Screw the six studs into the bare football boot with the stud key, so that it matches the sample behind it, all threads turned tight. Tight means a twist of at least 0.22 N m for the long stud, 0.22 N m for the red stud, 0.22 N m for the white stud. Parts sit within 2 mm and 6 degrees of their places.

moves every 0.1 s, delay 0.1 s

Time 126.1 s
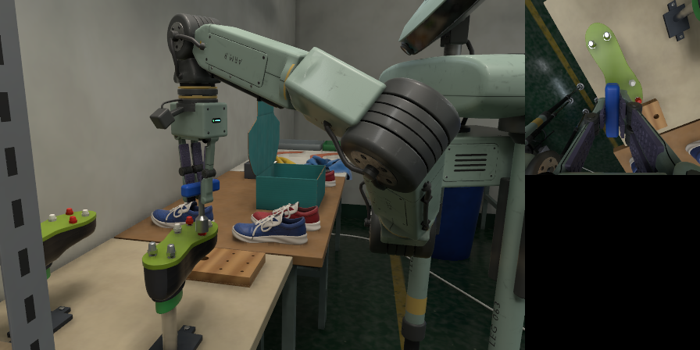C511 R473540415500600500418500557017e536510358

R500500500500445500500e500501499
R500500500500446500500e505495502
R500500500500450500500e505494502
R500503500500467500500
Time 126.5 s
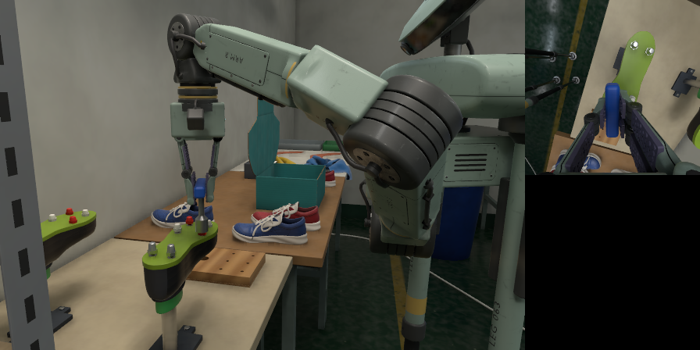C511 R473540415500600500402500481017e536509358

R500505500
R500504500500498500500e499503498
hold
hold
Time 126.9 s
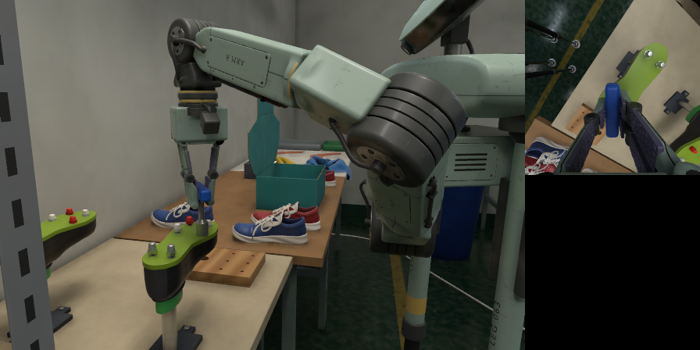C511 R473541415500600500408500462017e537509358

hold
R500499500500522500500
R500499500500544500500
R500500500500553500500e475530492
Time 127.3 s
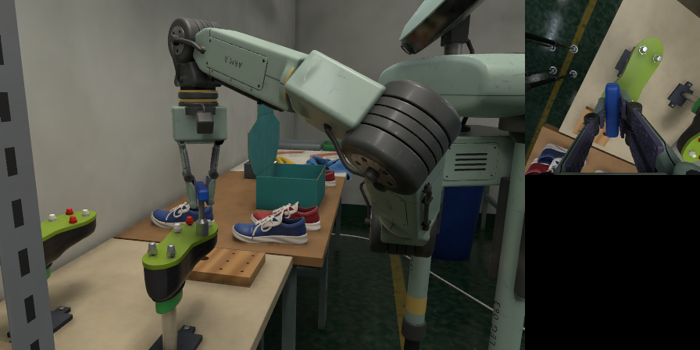C511 R473541415500600500402500483017e536511357

R500500500500554500500e481523495
R500500500500554500500e490512498
R500500500500554500500e497505499
R500500500500553500500e501500500
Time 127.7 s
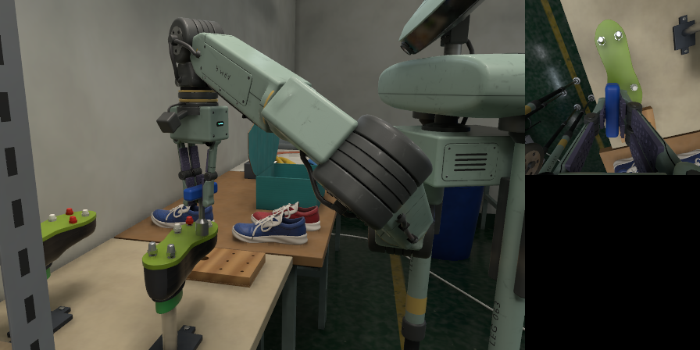C511 R473541415500600500418500558017e528519355

R500500500500554500500e501499500
R500500500500554500500e499501500
R500500500500554500500e501499500
R500500500500555500500e502498500
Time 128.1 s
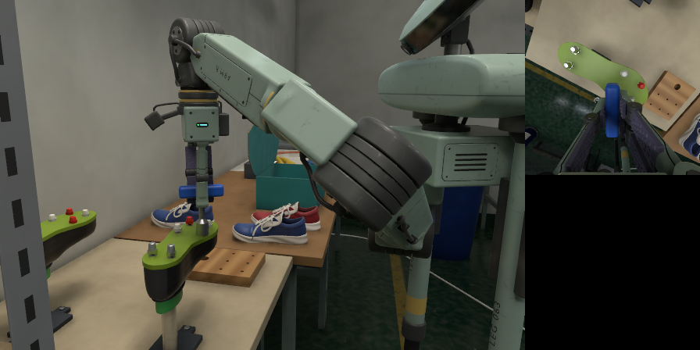C511 R473541415500600500483500599017e528520355

R500500500500554500500e502498500
R500500500500554500500e501499500
R500500500500555500500e499501500
R500500500500554500500e498502500
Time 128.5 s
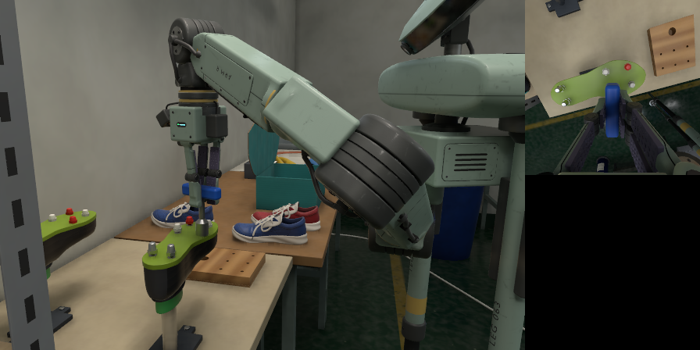C511 R473541415500600500559500581017e529519355

R500500500500555500500e500500500
R500500500500554500500e500500500
R500500500500554500500e499501500
R500500500500555500500e498502500
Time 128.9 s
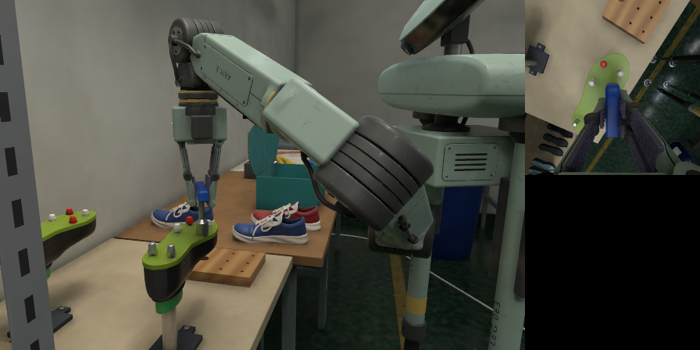C511 R473541415500600500599500515017e528520355

R500500500500554500500e500500500
R500500500500555500500e500500500
R500500501500552500500e503496501
R500500501500546500500e502497501
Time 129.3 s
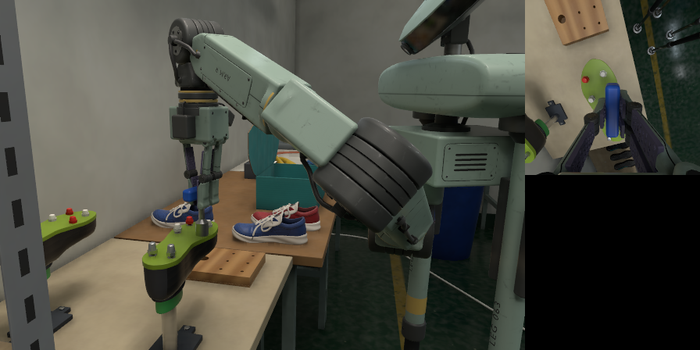C511 R473541415500600500579500439017e528520355

R500500500500537500500e497503500
R500500500500530500500e499502499
R500500500500524500500e501499500
R500500500500519500500
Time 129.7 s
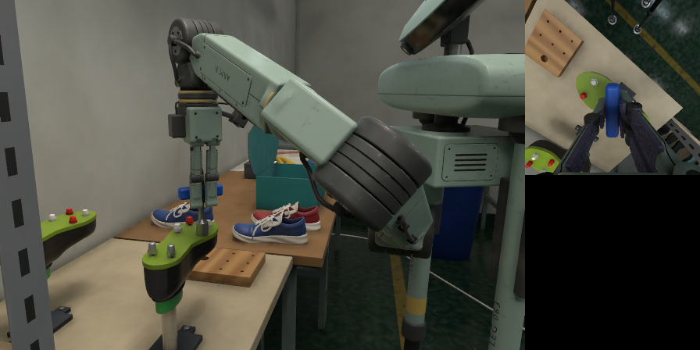C511 R473541415500600500539500408017e528520355

R500500500500515500500e501500500
R500500500500509500500
hold
R500500500500502500500
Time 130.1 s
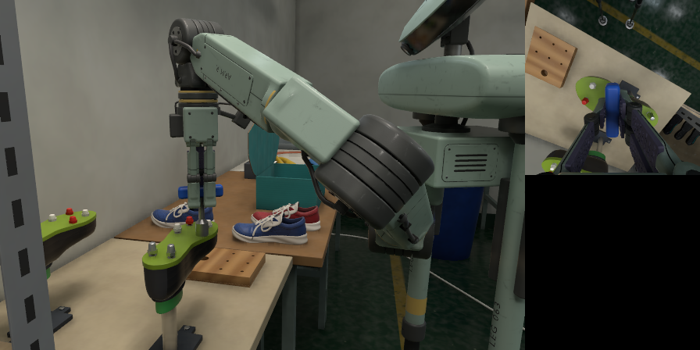C511 R473541415500600500523500403017e528519355

hold
hold
R500497500500497500500
R500494500500489500500
R500493500500470500500e515479505
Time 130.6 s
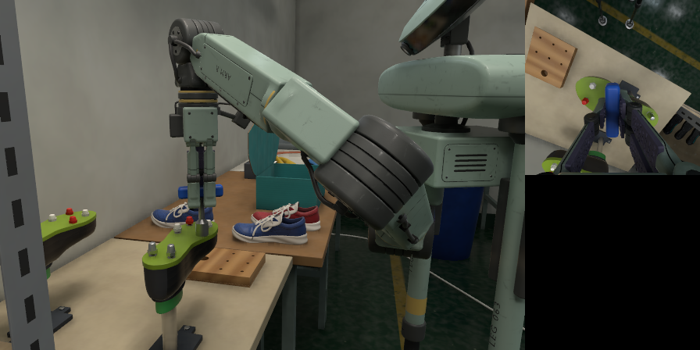C511 R473541415500600500524500403017e528519355

R500493500500453501500e524469508
R500497500500444501500e517479506
R500498500501442500500e505495502
R500498500501443500500e500500500
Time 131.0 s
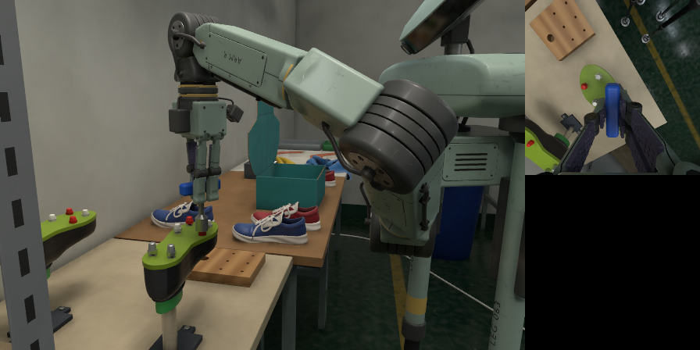C511 R473539415500600500574500433017e535510358

R500498500500444500500e498501500
R500498500500443500500e501497501
R500498500500442500500e501498501
R500497500500444500500e501498501
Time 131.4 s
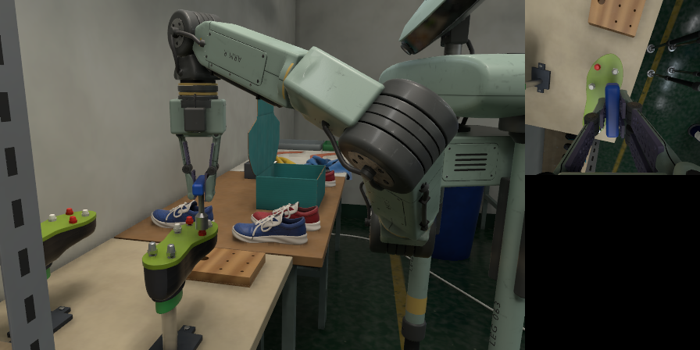C511 R473538415500600500599500511017e535510358

R500497500500446500500e499501500
R500495500500458500500e500498502
R500493499500474500500e498500501
R498493493500482500500e497504498
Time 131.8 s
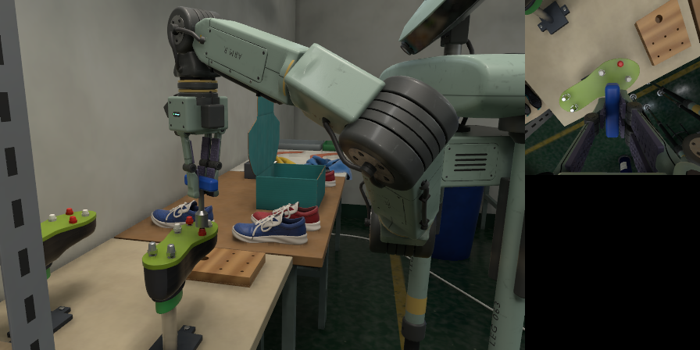C511 R473537415500600500566500575017e535509359

R495496485500483500500e501504497
R491499474500483500500e508501496
R488499466500483500500
R487500462500483500500
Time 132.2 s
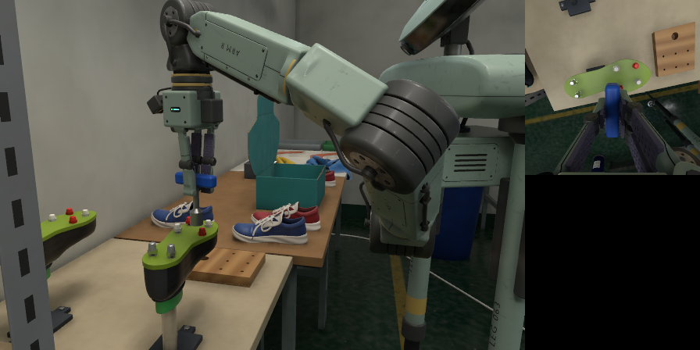C511 R471535409500600500543500590017e536510357

R487501462500483500500
R490501471499484500500e502506496
R493501480499483501500e497510495
R497504491499484501500e499506496
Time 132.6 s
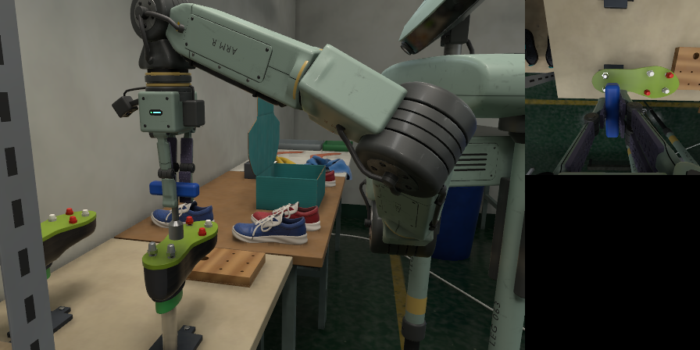C511 R466535394500600501519499598017e539512356

R499505496500480500500
R500505500500467500500e505495501
R500503501500453500500e503497501
R500502501500445500500e501500500
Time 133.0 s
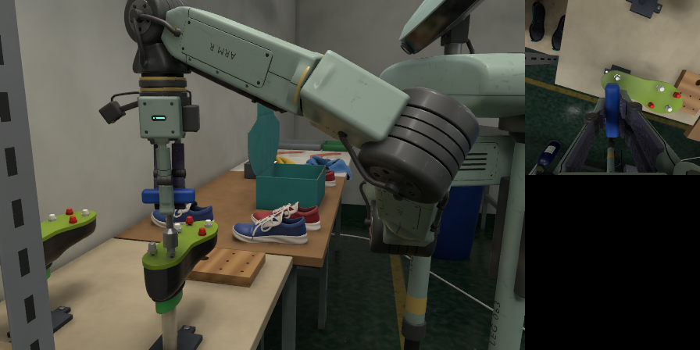C511 R465537391500600500485500599017e540512355

R500501500500443500500e499503499
R500502500500443500500e498505498
R500502500501444500500e502500500
R500502500501443500500e502499500
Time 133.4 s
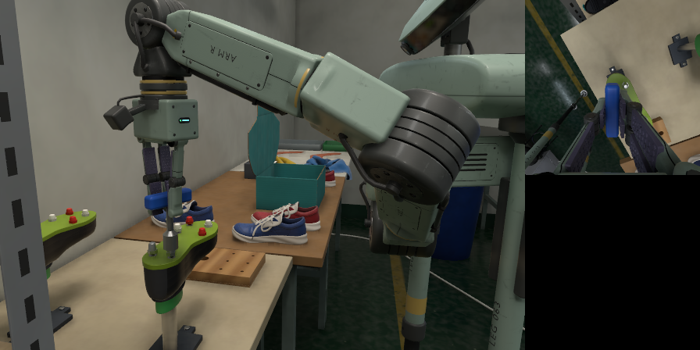C511 R465538391500600500418500557017e540513355

R500501500500443500500e500501499
R500501500500442500500e500501499
R500501500500446500500e500500500
R500503500500467500500
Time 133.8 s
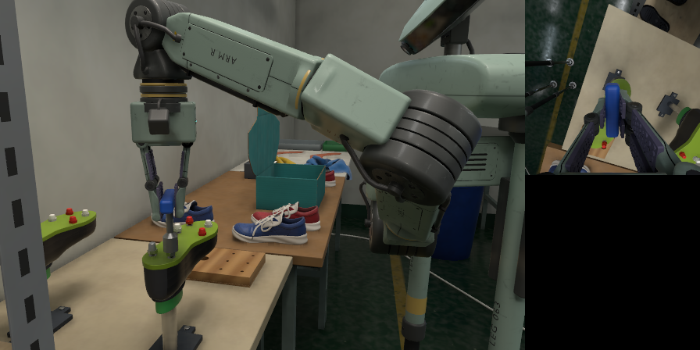C511 R465539391500600500403500476017e540513354

R500505500500488500500
R500504500e504497501
hold
hold
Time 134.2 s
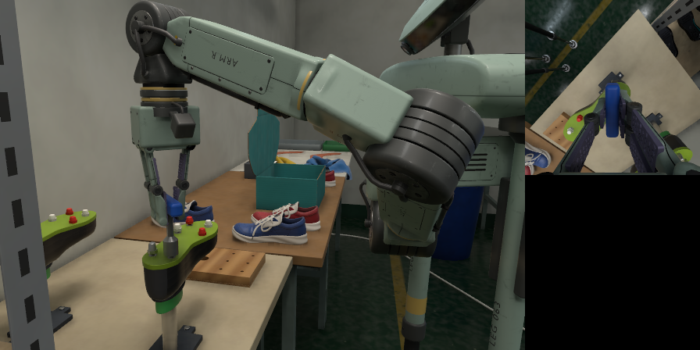C511 R465540391500600500414500449017e541512355

R500500500
R500500500500503500500
R500500500500523500500
R500500500500544500500
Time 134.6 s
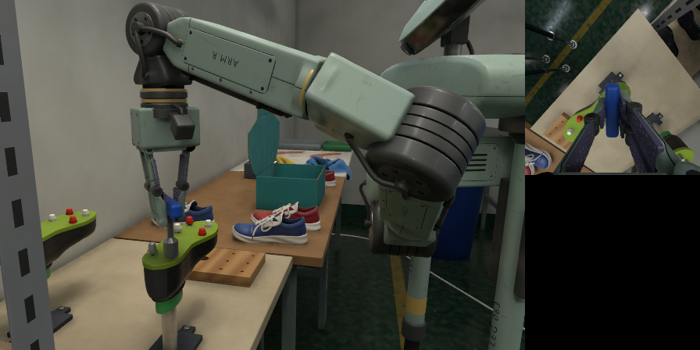C511 R465540391500600500413500450017e541512355

R500500500500554500500
R500501500500555500500e490514495
R500501500500557500500e497505498
R500500500500557500500e498503499
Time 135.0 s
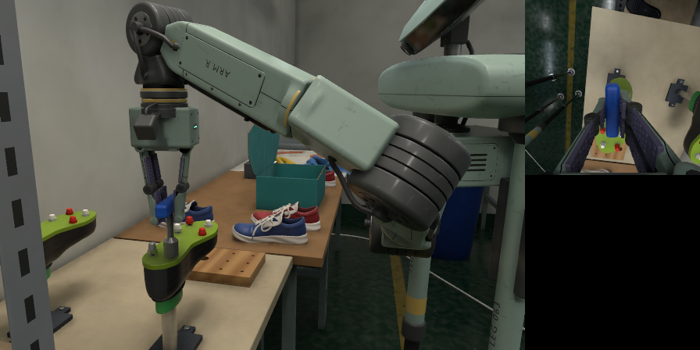C511 R465540391500600500402500520017e536519352

R500500500500556500500e500500500
R500500500500556500500e502497501
R500500500500557500500e500501500
R500500500500555500500e499501500
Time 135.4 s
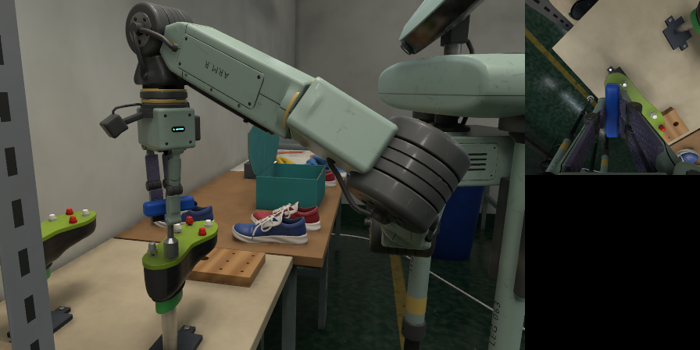C511 R465541391500600500450500586017e536519352

R500500500500556500500e501497501
R500500500500556500500e500500500
R500500500500556500500e499501500
R500500500500557500500e501499500
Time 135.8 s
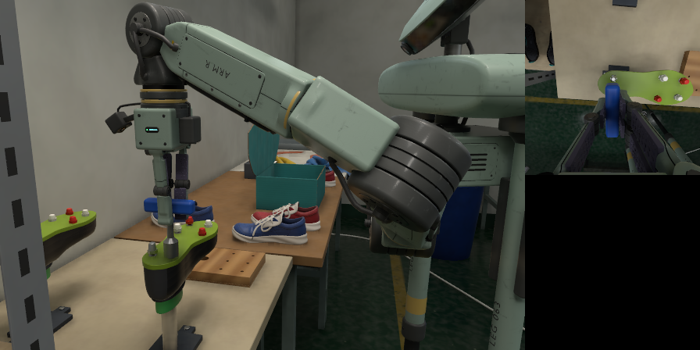C511 R465541391500600500528500596017e536519352

R500500500500557500500e500501499
R500500500500556500500e500500500
R500500500500557500500e502498501
R500500500500556500500e500501500
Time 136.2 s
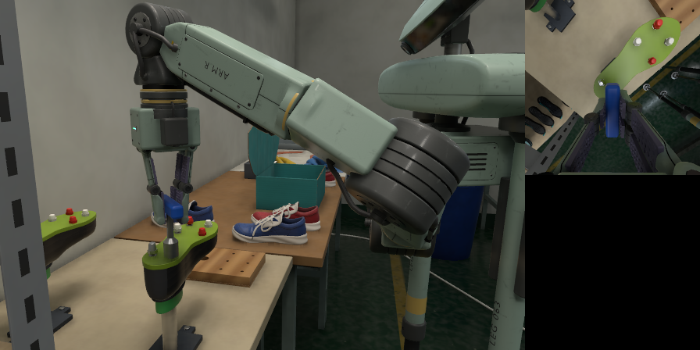C511 R465541391500600500590500543017e536519352

R500500500500557500500e501501499
R500500500500554500500e501499500
R500500500500541500500e503496501
R500500501500523500500
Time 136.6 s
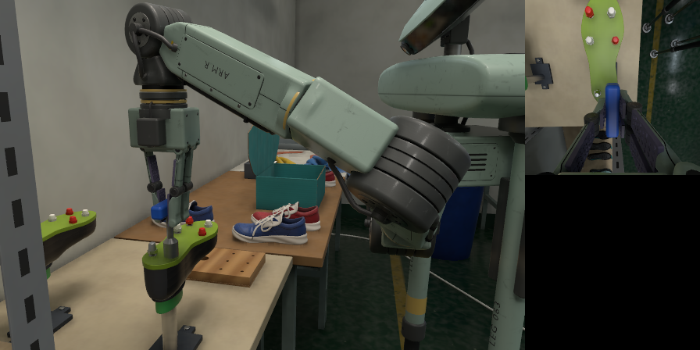C511 R465541391500600501593500464017e536519352

R500497501500506500500
R500495500500491500500
R500495500500470500500
R500498500500453500500
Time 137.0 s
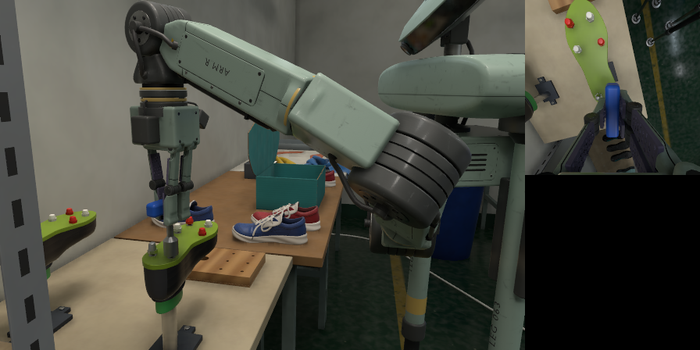C511 R465540391500600500587500451017e537518353

R500499500500445501500e509489504
R500499500500444501500e503497501
R500500500500443500500e499500500
R500500500501443500500e498502499
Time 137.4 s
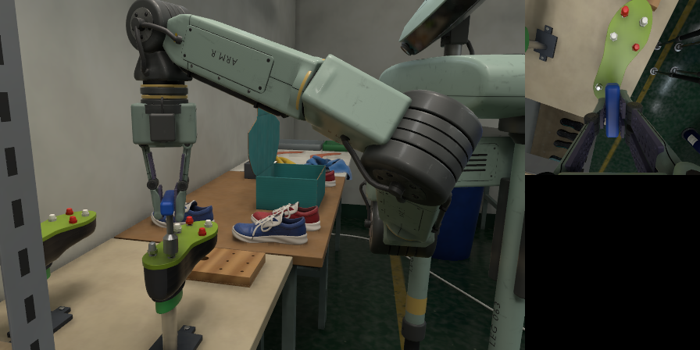C511 R465539391500600500597500524017e540513354

R500500500500444500500e501499500
R500500500500444500500e502497501
R500499500500442500500e500500500
R500500500500442500500e499503499
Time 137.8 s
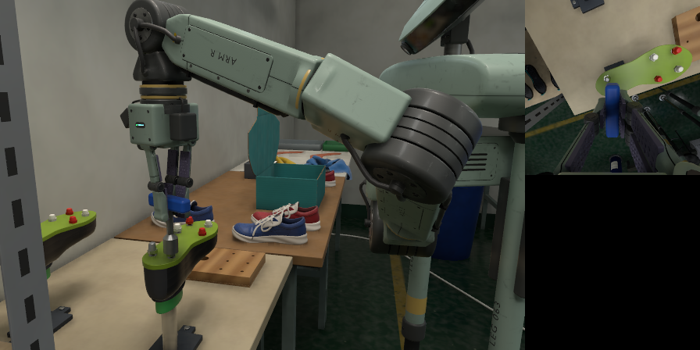C511 R465539391500600500549500587017e540512355

R500500500500443500500e499501500
R500499500500443500500e500500500
R500499500500442500500e501499500
R500500500500443500500e502498500
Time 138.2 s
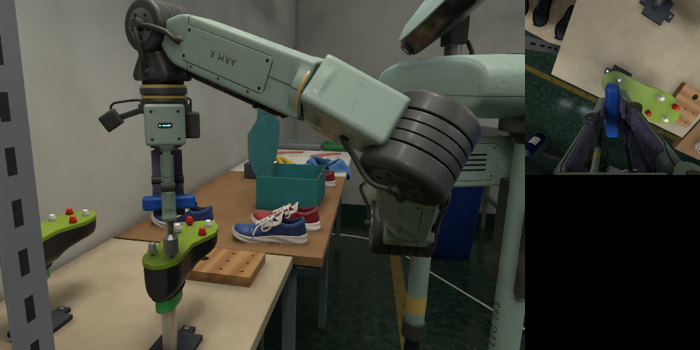C511 R465539391500600500466500594017e540513354

R500500500500442500500e501499500
R500500500500443500500e499503499
R500500500500443500500e498504499
R500499500500442500500e502498501
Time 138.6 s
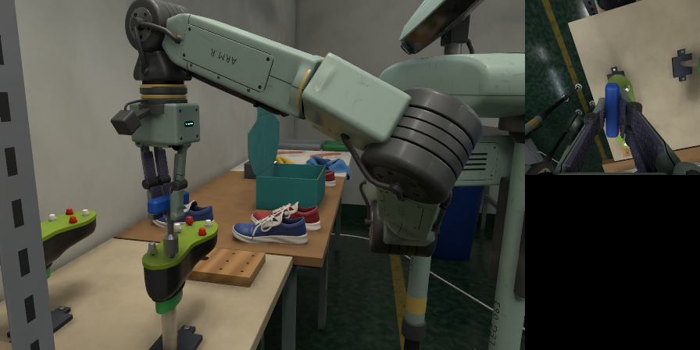C511 R465539391500600500408500539017e540513354

R500499500500444500500e503496502
R500500500500447500500e501499500
R500503500500465500500
R500505500e500504497
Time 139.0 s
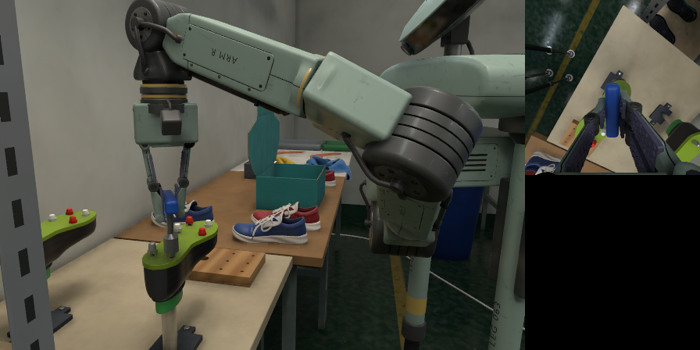C511 R465539391500600500409500459017e540512355

R500504500
R500502500501500500500
hold
hold
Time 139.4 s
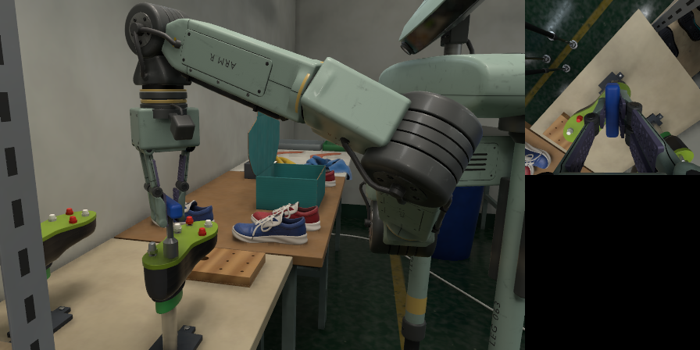C511 R465541391500600500414500449017e540513354

R500500500500523500500
R500500500500546500500
R500500501500557500500e488517495
R500500500500557500500e492511497
